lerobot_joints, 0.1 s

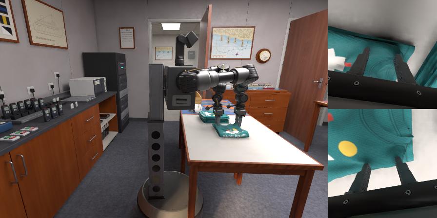R joints 99 -8 -122 79 -59 15 4, 526 13 51, 0 0 -100, 11 99 0, 51. L joints 99 -3 -117 121 -64 -10 25, 370 31 49, 8 0 -100, 10 100 0, 50. Torso joints 696. Base. Camera -115 -1183 509, 5 96 -27, 100 -5 0
{"right_j1.pos": 98.7, "right_j2.pos": -7.6, "right_j3.pos": -121.5, "right_j4.pos": 78.8, "right_j5.pos": -59.4, "right_j6.pos": 14.5, "right_j7.pos": 4.0, "right_grip.pos": 46, "left_j1.pos": 98.8, "left_j2.pos": -3.0, "left_j3.pos": -116.7, "left_j4.pos": 120.7, "left_j5.pos": -64.2, "left_j6.pos": -9.8, "left_j7.pos": 24.9, "left_grip.pos": 46, "t1.pos": 695.7, "forward.pos": 0.0, "left.pos": 0.0, "turn_left.pos": 0.0}

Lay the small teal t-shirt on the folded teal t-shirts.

{"right_j1.pos": 97.6, "right_j2.pos": -7.7, "right_j3.pos": -122.0, "right_j4.pos": 78.3, "right_j5.pos": -58.9, "right_j6.pos": 13.8, "right_j7.pos": 3.7, "right_grip.pos": 46, "left_j1.pos": 97.7, "left_j2.pos": -3.3, "left_j3.pos": -117.4, "left_j4.pos": 120.0, "left_j5.pos": -64.1, "left_j6.pos": -10.7, "left_j7.pos": 24.5, "left_grip.pos": 46, "t1.pos": 695.7, "forward.pos": 0.0, "left.pos": 0.0, "turn_left.pos": 0.0}
